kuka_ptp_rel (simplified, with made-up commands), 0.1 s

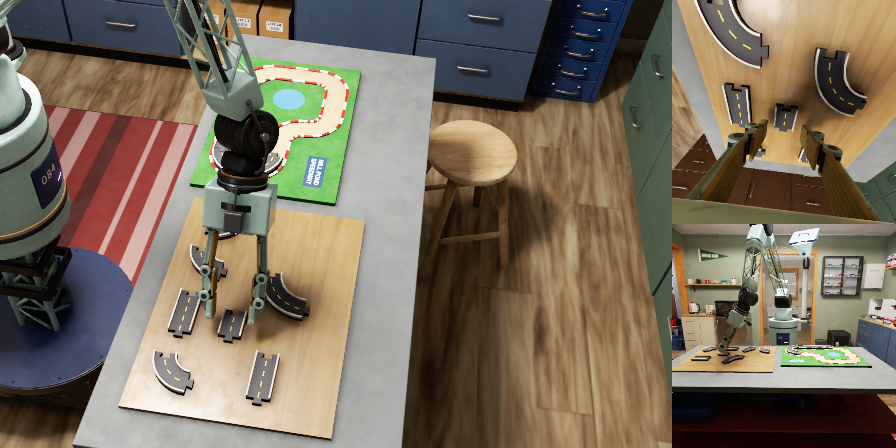R joints 17 40 121 -71 29 -40, 652 -354 64, 0 -48 -88, 100 0 0, 66. Torso joints 155. Camera 903 -1192 1262, -6 67 -74, 99 14 5

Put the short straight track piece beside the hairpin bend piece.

PTP_REL {A1 0.00, A2 0.42, A3 0.12, A4 -0.91, A5 -0.16, A6 1.05}
